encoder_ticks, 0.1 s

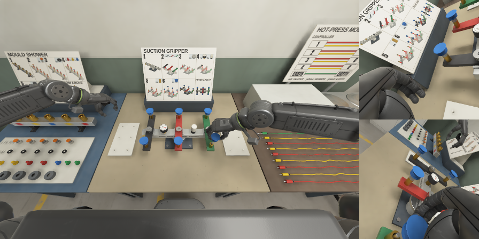R joints 100 67 -118 129 92 -37 -19, 385 -155 187, 0 0 -100, 27 96 0, 24, tips 12 19 104, 20 56 105, 5 56 105, -9 36 47, -18 35 43. L joints 103 76 -113 103 102 -43 -20, 507 331 221, 0 0 -100, -77 64 0, 40, tips 13 -13 105, 20 -66 106, 5 -66 106, -8 -33 56, -18 -33 50. Torso joints 803. Base. Head 0 52. Camera 128 1 646, 61 0 -79, 0 -100 0
3184,2813,707,3516,3098,1625,1833,24,12,19,104,20,56,105,5,56,105,-9,36,47,-18,35,43,3223,2916,757,3223,3213,1556,1822,40,13,-13,105,20,-66,106,5,-66,106,-8,-33,56,-18,-33,50,803,0,0,2048,2047,2641

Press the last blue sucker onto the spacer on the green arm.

3167,2808,703,3511,3094,1641,1820,9,13,33,101,19,48,103,5,50,102,-9,36,46,-18,35,43,3223,2917,757,3224,3213,1556,1823,40,13,-12,104,20,-66,106,5,-66,106,-8,-34,55,-17,-33,49,803,0,0,2048,2048,2639
